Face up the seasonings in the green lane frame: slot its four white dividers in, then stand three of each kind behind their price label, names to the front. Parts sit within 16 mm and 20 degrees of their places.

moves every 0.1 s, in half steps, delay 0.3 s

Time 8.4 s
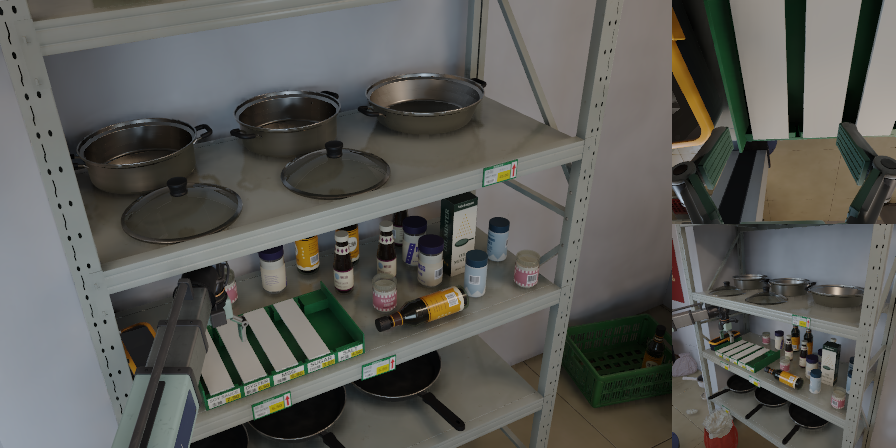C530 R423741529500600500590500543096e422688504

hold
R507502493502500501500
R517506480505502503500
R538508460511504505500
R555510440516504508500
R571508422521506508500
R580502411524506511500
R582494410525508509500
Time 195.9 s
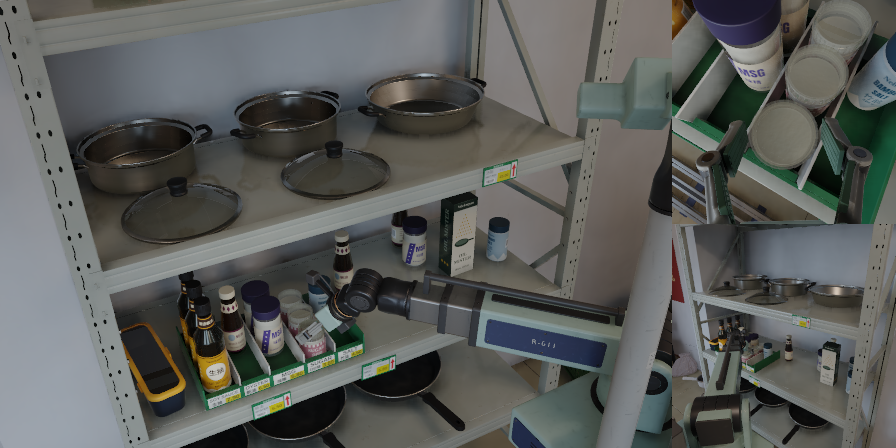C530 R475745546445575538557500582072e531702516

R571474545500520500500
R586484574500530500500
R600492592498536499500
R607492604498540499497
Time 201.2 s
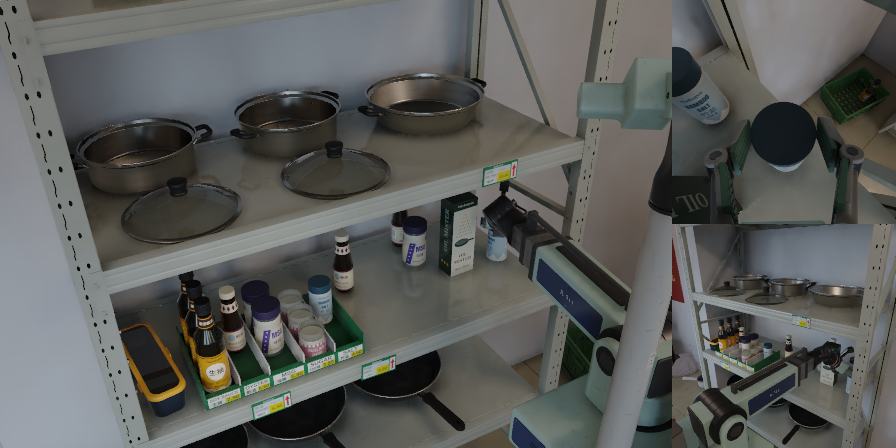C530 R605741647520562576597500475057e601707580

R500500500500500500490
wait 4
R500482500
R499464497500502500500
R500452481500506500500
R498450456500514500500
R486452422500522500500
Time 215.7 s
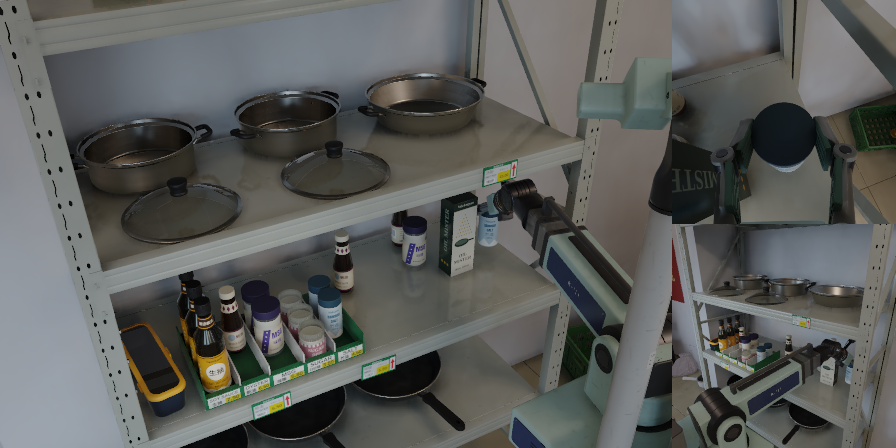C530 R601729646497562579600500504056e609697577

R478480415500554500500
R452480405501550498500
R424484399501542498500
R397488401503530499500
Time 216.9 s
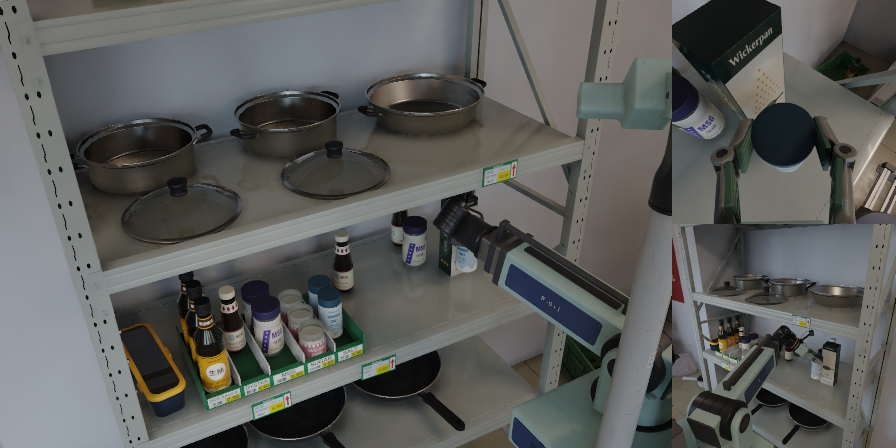C530 R567724607529561574593500464056e568694547

R365488404498462499500
R368486399498458499500
R369484397500456500500
R373482395500452500500
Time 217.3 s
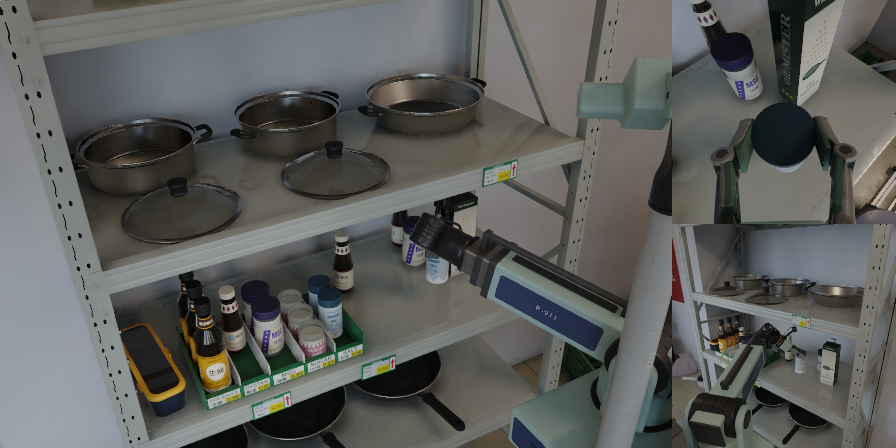C530 R547723594516562577598500480056e558692535

R374482393500450500500
R377482392500448500500
R378484394500446500500
R379490399500444500500
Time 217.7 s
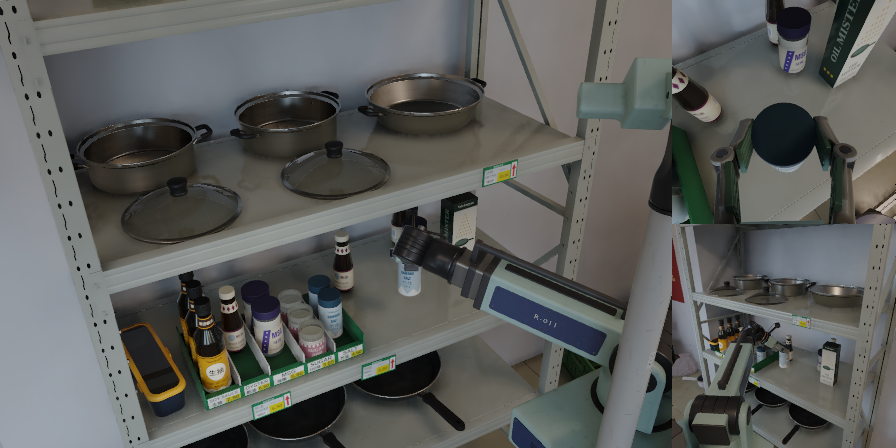C530 R528721578498561579600500503056e551690522

R381500407500444500500
R385512419500444500500
R392522431500448500500
R409526446500454500500
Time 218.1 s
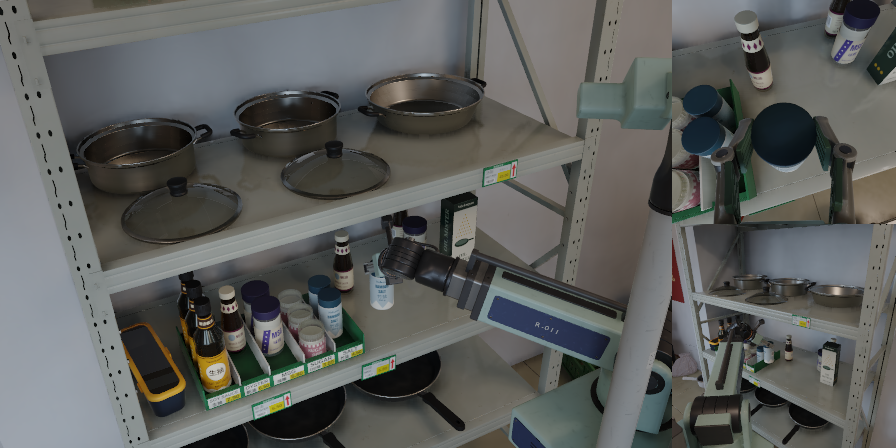C530 R512719565479561576597500526056e546689511

R428526461498464499500
R451520476498476499500
hold
hold
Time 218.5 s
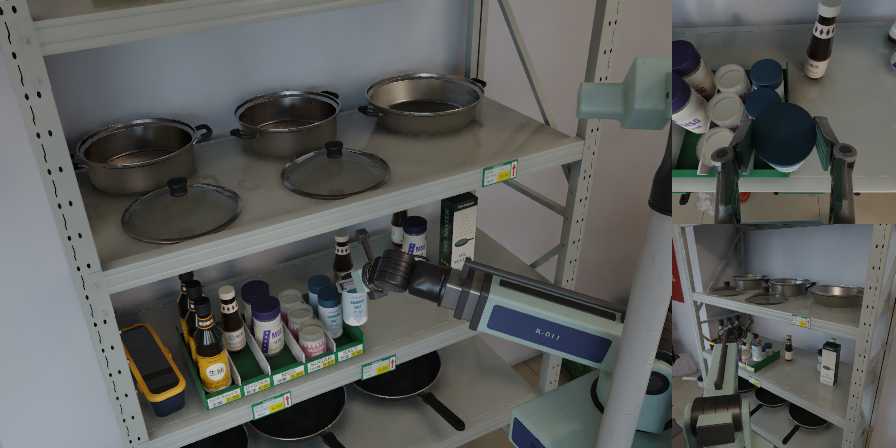C530 R497722555461561569587500550056e542692508

hold
hold
hold
R497516505
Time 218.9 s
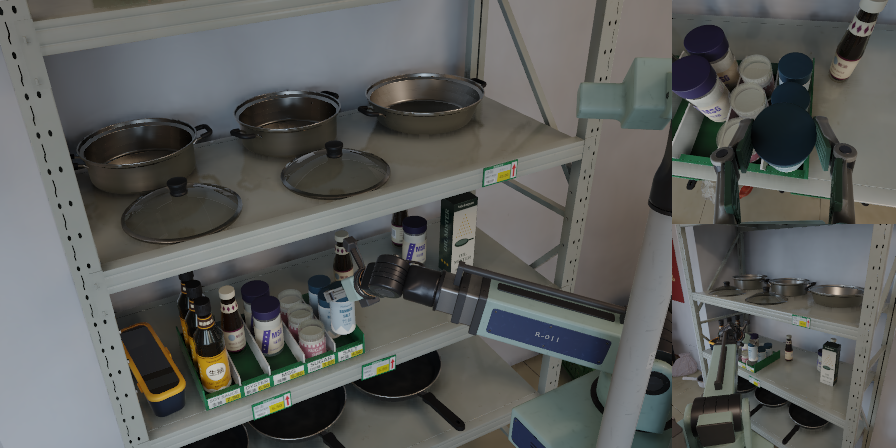C530 R492724553456562565583500556056e541693508

R495534511
R493550515
R494556513
R496554509
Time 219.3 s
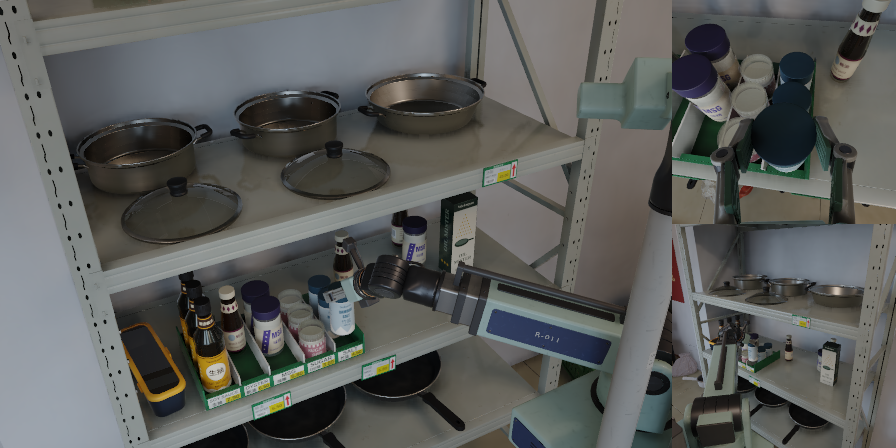C530 R492726553456562565583500556056e541694508

R500550504
R501542503
R500536500
R500528500
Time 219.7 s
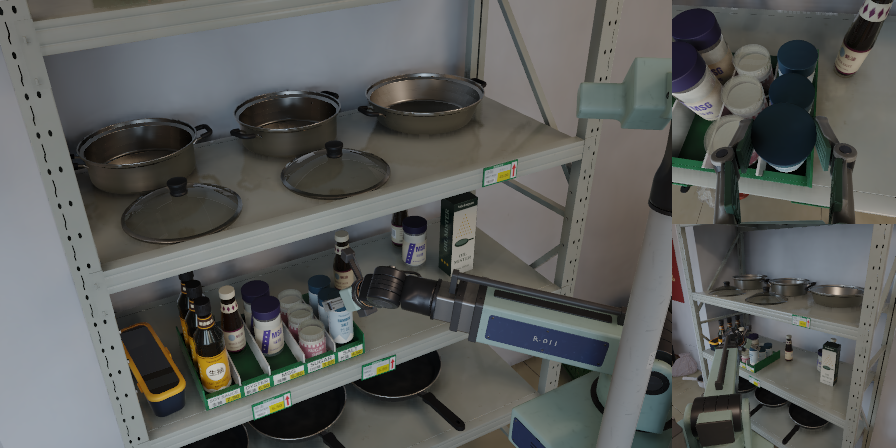C530 R491735555456562565583500556056e540701510

R500524500
hold
R500508500
hold
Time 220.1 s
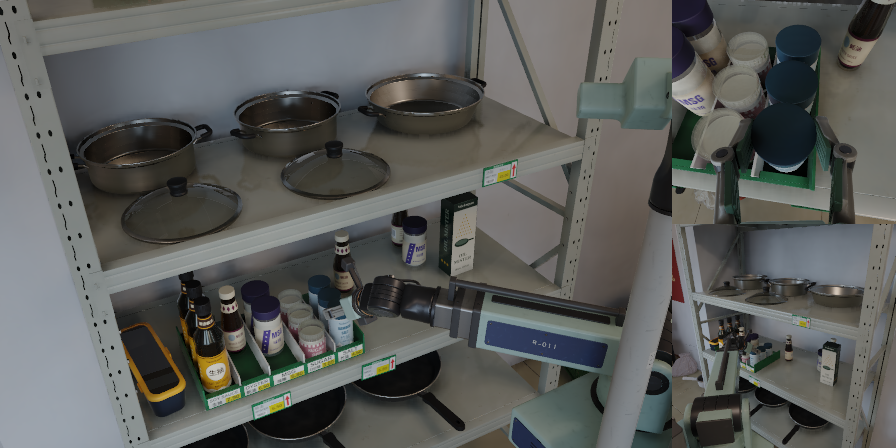C530 R491740555456562565583500556056e540705510

hold
hold
R500502500500500500510
hold
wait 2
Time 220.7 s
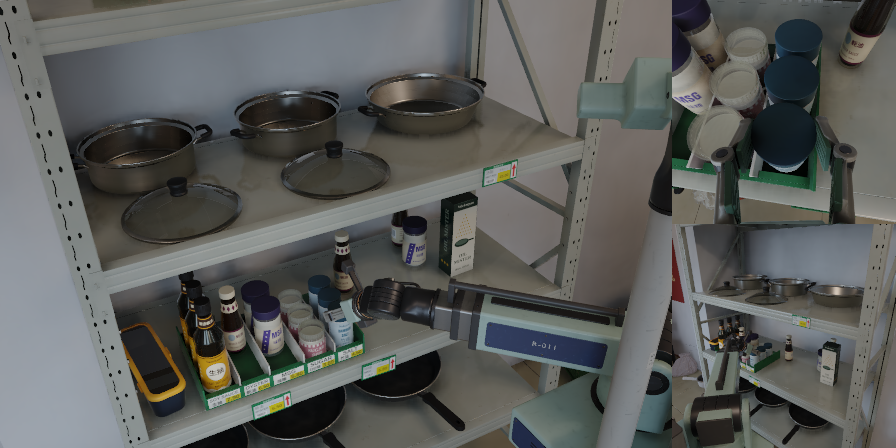C530 R491740555456562565583500556056e540706510

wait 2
R504490493
R513474480
R523456467
R532440457
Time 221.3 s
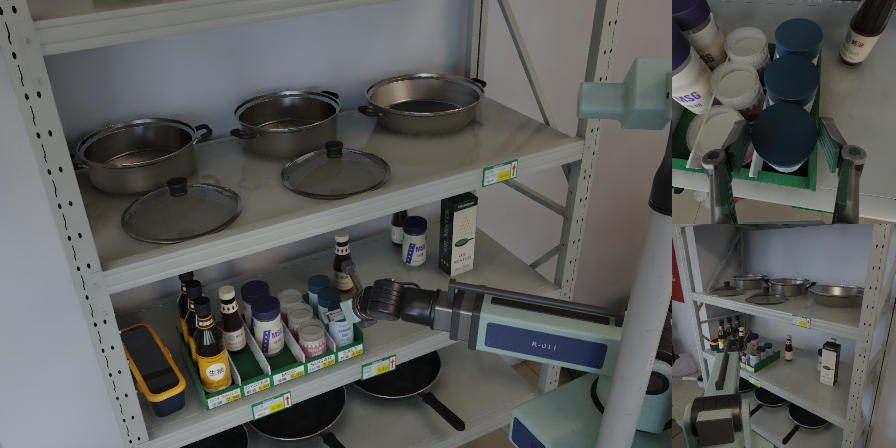C530 R491740555456562565583500556066e540706510

R537440469500504500500
R539454499500510500500
R542472541502518501504
R552486586502528501500
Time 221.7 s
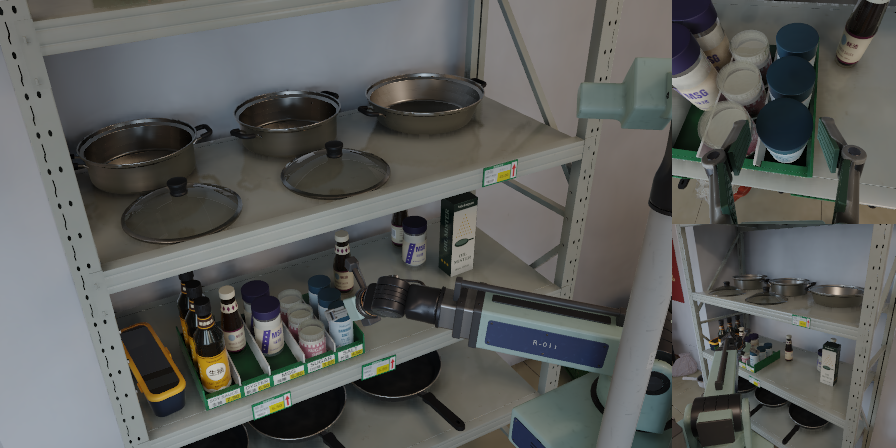C530 R494734550456562565583500556066e544700506

R561494615503534502510
R570496632503540502500
R572498639506540502506
R575498643506542502500
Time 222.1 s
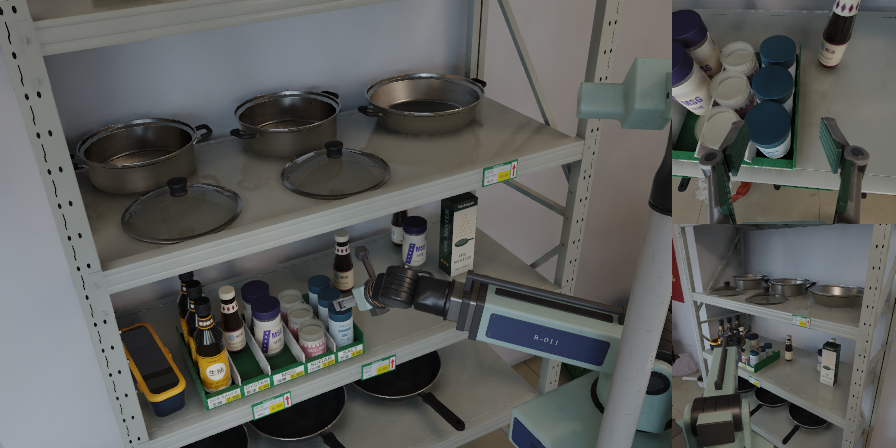C530 R502729559463561570589500546076e547697510

R576498644506542502505
R576498644506542502500
R576498644507542500500
R576498644507542500500
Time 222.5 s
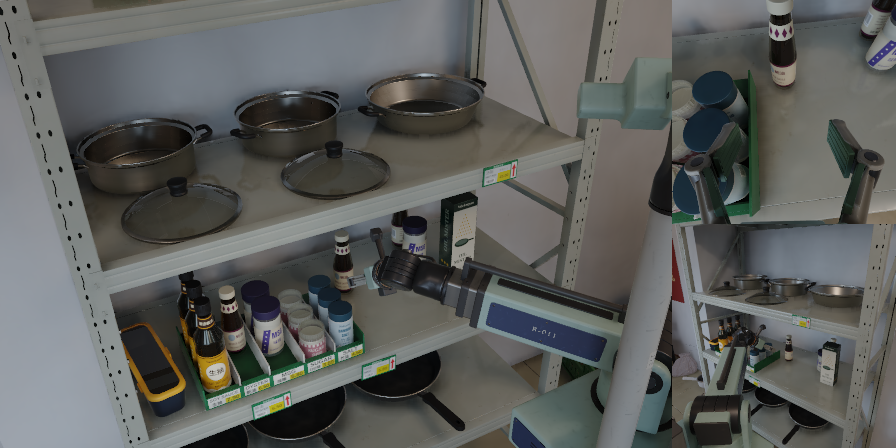C530 R513729580478559578596500527088e548698524

R576498644507542500500
R576498644507542500500
R576498641506542499500
R574498640506542499500
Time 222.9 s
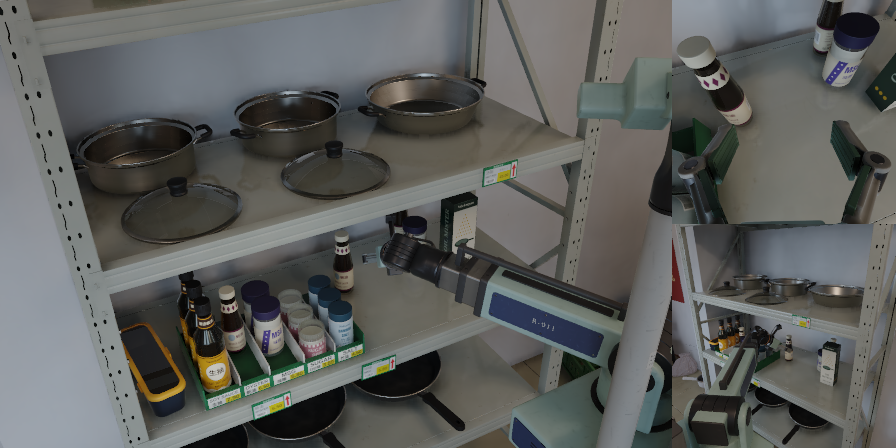C530 R525729602495557582600500506088e548699540

R567498626506538499500
R555498604506530499500
R538500574503522499500
R522500543
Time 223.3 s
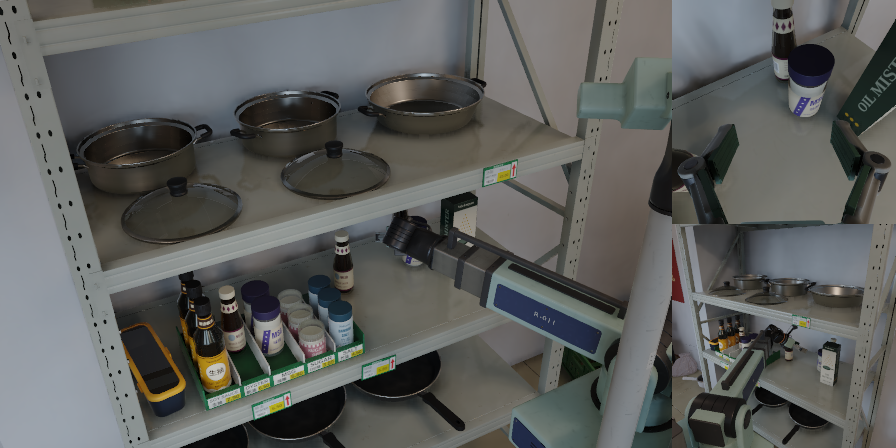C530 R536728623513554583599500484088e547699559

hold
hold
hold
hold
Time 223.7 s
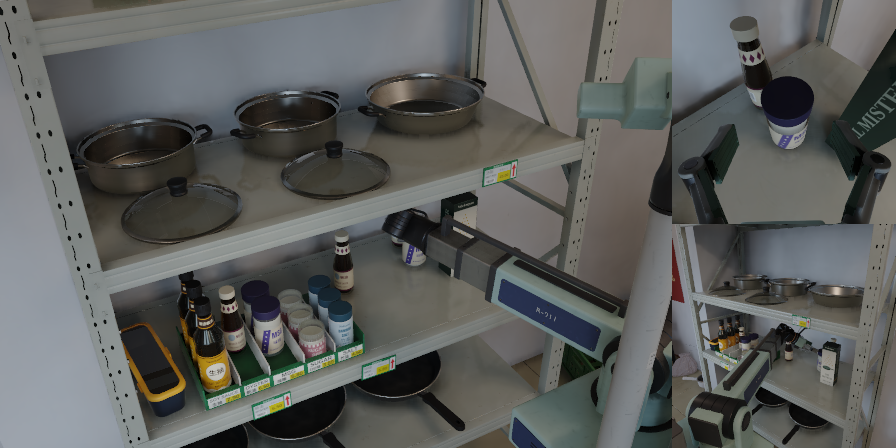C530 R541728632521553582597500475088e546700567

R506510516
R511520531
R516530546
R517534551
R515534550
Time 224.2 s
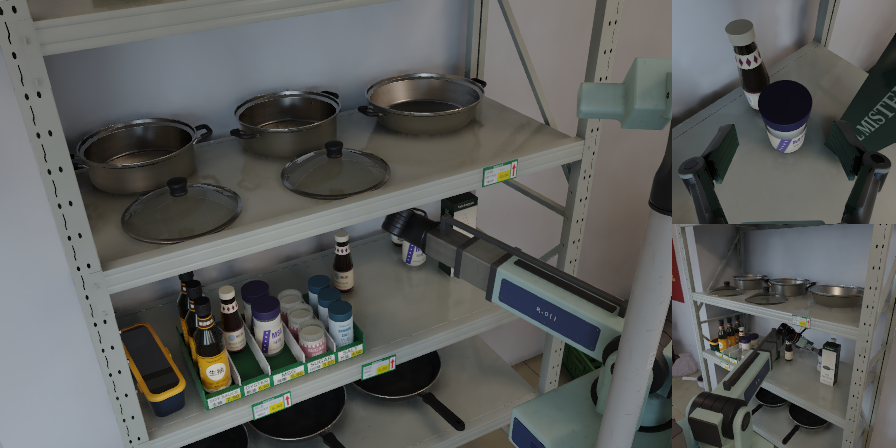C530 R541729633521553582597500475088e547701569

R513530546
R510526540
R508520531500500500490
R507514523
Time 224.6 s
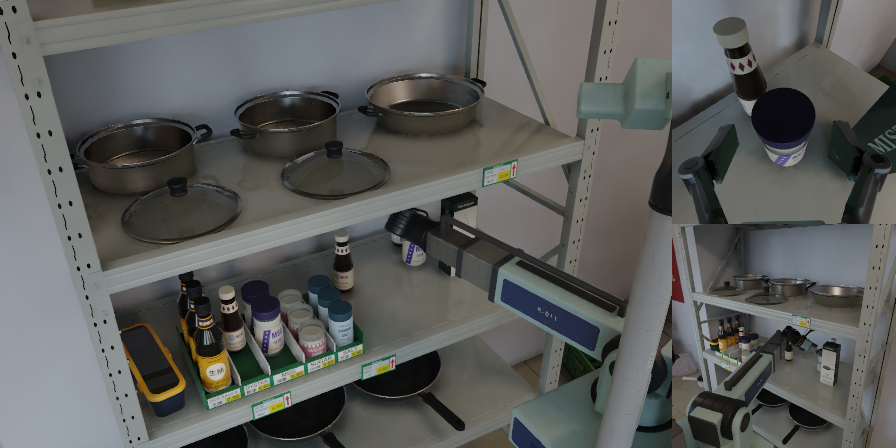C530 R544734640521553582597500475088e548705576

R503508514
hold
hold
hold
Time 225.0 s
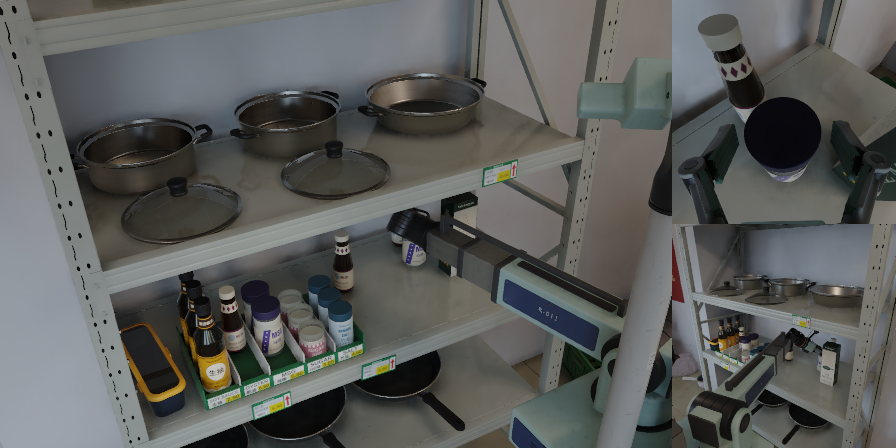C530 R545737645521553582597500475077e549707580

R500500500500500500460
R500500500500500500460
R500500500500500500460
R500500500500500500490
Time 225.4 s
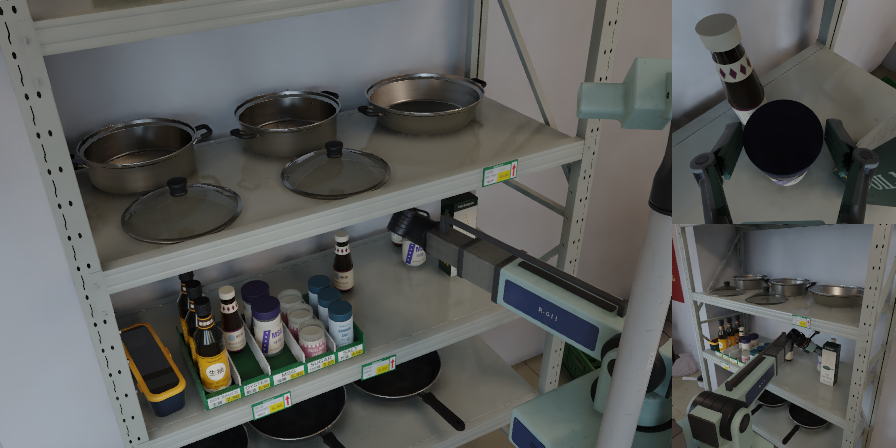C530 R545737646521553582597500475075e549707580

R500500500500500500490
R500500500500500500490
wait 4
R501482498
R500466496
R494454480
R486454458502498501500
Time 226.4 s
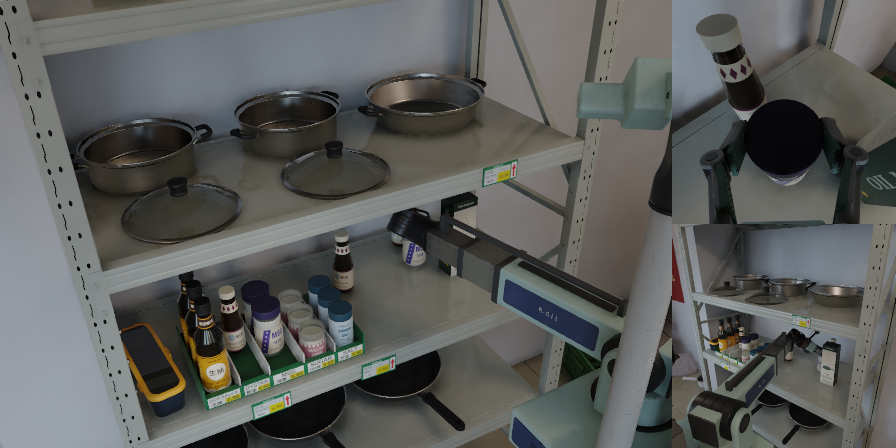C530 R545737646521553582597500475068e549707580

R473462423501494498500
R464466394501492498500
R457470370501490498500
R453472358500490500500
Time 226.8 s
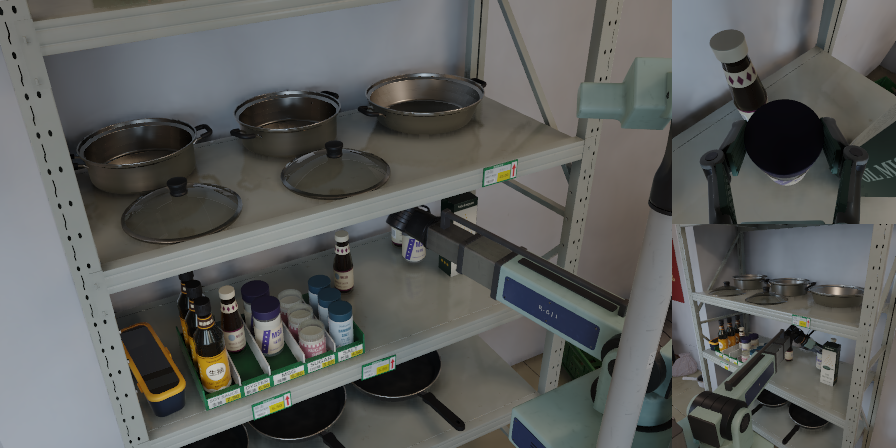C530 R543730639520553582597500476068e548702575

R451472354500490500500
R450470352499490502500
R449468353500490500500
R449464353500490500500
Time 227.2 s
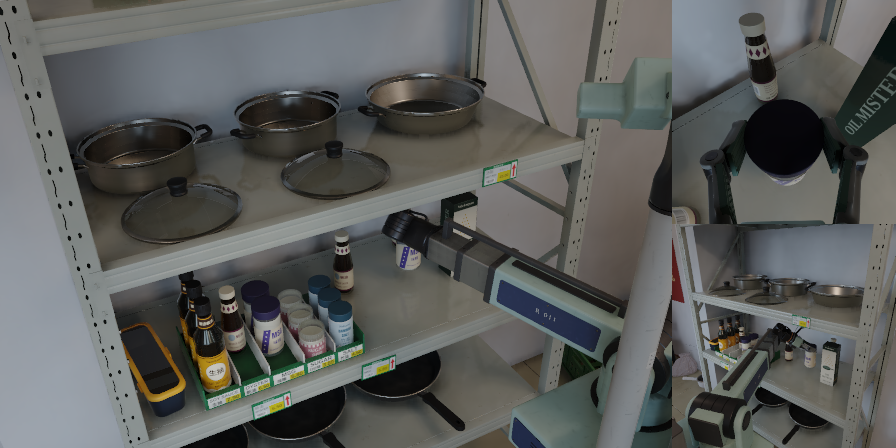C530 R537726621516553583598500481068e546698557

R450458356500492500500
R449452358500492500500
R446446361500492500500
R443442363500492500500
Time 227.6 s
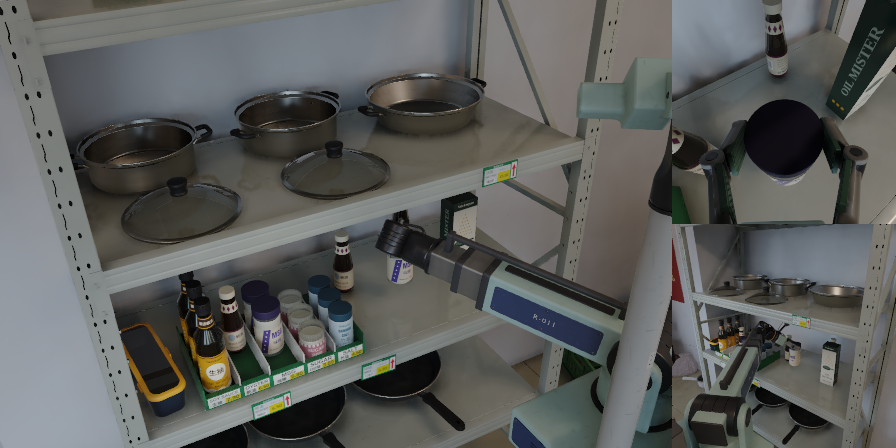C530 R528720596512553584599500486068e543694537

R439440366500492500500
R432438369500492500500
R423438375502492501500
R412442382502492501500
